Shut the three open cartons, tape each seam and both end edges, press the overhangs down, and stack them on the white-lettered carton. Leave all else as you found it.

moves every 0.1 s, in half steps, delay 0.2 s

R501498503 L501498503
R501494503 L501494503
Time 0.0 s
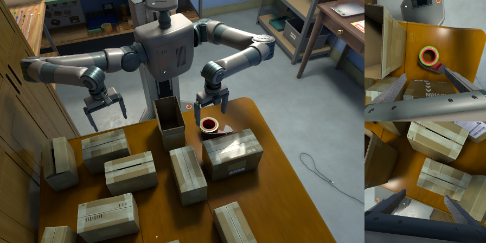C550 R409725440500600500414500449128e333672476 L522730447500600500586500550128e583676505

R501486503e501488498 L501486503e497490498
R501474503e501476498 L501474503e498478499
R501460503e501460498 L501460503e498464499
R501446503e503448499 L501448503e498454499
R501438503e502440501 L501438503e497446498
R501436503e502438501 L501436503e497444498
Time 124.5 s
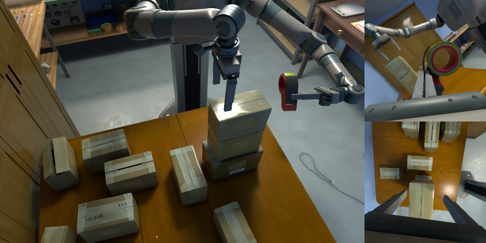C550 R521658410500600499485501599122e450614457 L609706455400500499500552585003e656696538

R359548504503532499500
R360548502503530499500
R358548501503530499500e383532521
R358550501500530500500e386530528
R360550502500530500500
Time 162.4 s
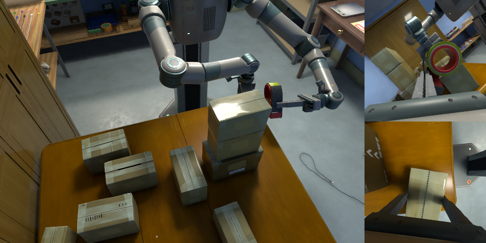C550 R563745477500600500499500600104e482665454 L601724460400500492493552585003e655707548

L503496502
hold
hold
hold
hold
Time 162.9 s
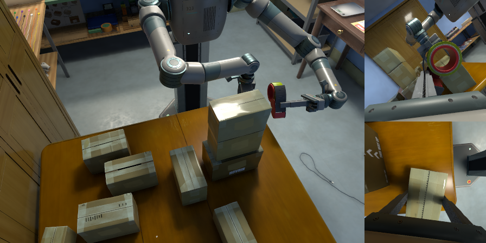C550 R563745477500600500499500600104e482665454 L602724460400500492493552585003e655706548

R496490502
R494480501
R487458499
R479440496
R467414493
R456396491
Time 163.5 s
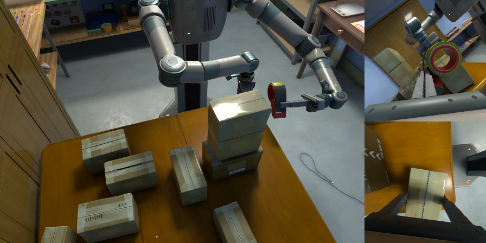C550 R561738477500600500499500600104e480662454 L603724460400500492493552585003e655706548

R445378489
R439370488
R433368486
R435372488
R441388489
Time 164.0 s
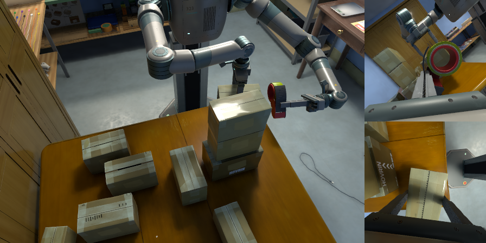C550 R551717474500600500499500600104e469647451 L603724460400500492493552585003e655706548

R450404490
R461428495
R472448496
R484470499
hold
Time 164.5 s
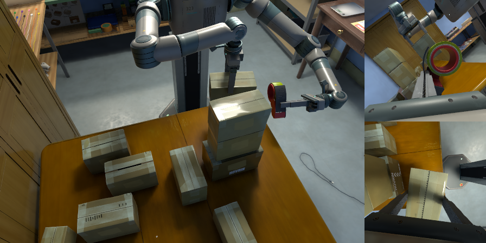C550 R542698473500600500499500600104e460636451 L603724460400500492493552585003e655706548

hold
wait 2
R496492502e500492500 L496490502e497492493
R496480502e500480500 L496478502e497482493
R496464502e500464500 L497462501e497466493
R496450502e500454500 L496448502e497454493
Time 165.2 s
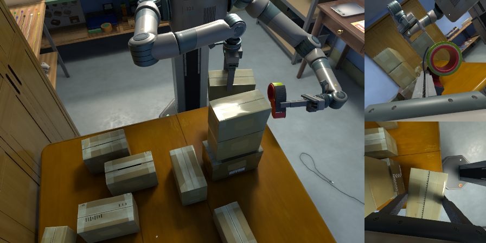C550 R541696472500600500499500600104e459634452 L602724460400500492493552585003e655705548

R497436501e500444500 L496434502e499444494
R499430502e502440501 L498428503e499440494
R499432502e502440501 L498432503e499440494
R498438503e502444501 L499438502e497444493
R496444502e500450500 L497444501e495448492
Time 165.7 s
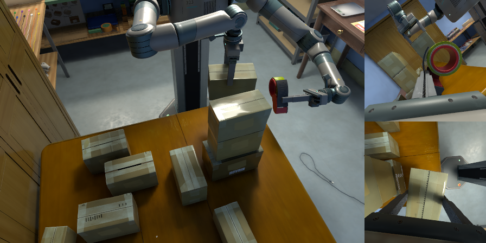C550 R541685472500600500499500600104e459623452 L602712460400500492493552585003e656694548

R497446501e500452500 L497444501e495450492
R497448501e501452498 L496446502e495450492
R497446501e501452498 L496444502e495448492
R496442502e501448498 L496442502e495446492
R496440502e500446500 L496440502e495444492
